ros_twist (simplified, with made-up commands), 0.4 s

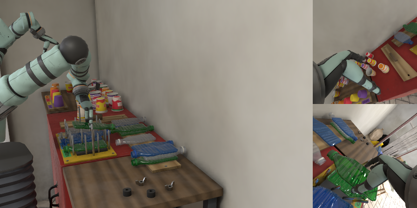R 383 -221 120, 0 0 -100, -20 -98 0, 46, tips 13 -1 105, 12 78 106, 5 38 53. L 398 250 341, 0 0 -100, -100 0 0, 81, tips 13 10 103, 18 -89 104, 3 -90 105. Base. Camera -54 -1397 506, 52 82 -25, 84 -54 -2

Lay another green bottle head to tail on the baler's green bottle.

right_twist: {linear: {x: -0.001, y: 0.001, z: -0.028}, angular: {x: 0.00, y: 0.00, z: 0.00}}
right_gripper: {position: 0.031}
right_thumb: {thumb_x: 0.000, thumb_y: 0.000, thumb_z: 0.000}
right_index: {index_x: 0.000, index_y: 0.000, index_z: 0.000}
right_middle: {middle_x: 0.000, middle_y: 0.000, middle_z: 0.000}
left_twist: {linear: {x: -0.001, y: 0.000, z: 0.000}, angular: {x: 0.00, y: 0.00, z: 0.00}}
left_gripper: {position: 0.081}
left_thumb: {thumb_x: 0.000, thumb_y: 0.000, thumb_z: 0.000}
left_index: {index_x: 0.000, index_y: 0.000, index_z: 0.000}
left_middle: {middle_x: 0.000, middle_y: 0.000, middle_z: 0.000}
cmd_vel: {linear: {x: 0.000, y: 0.000}, angular: {z: 0.000}}
